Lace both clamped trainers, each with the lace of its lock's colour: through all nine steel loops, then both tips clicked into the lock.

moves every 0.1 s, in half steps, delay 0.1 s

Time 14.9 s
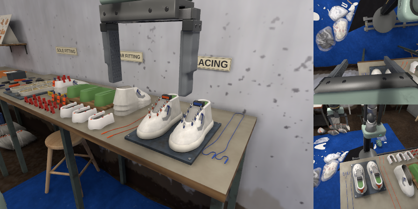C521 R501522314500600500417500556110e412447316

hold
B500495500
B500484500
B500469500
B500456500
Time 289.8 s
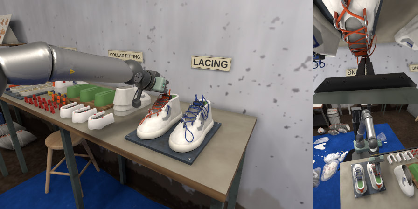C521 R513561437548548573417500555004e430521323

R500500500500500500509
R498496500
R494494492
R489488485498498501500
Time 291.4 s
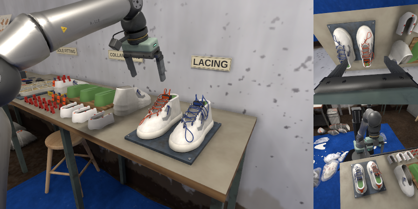C521 R497541408519594529417500555110e431523329

hold
hold
hold
hold
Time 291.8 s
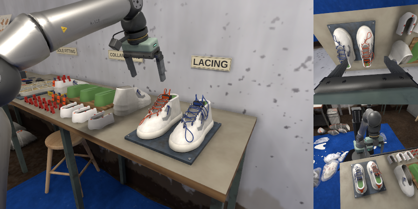C521 R497541408519594529417500555110e431523329

hold
hold
hold
hold
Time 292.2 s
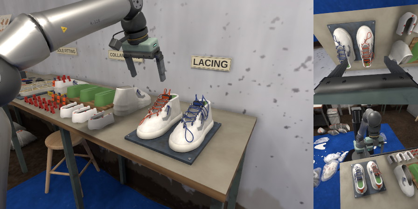C521 R497541408519594529417500555110e431523329

done
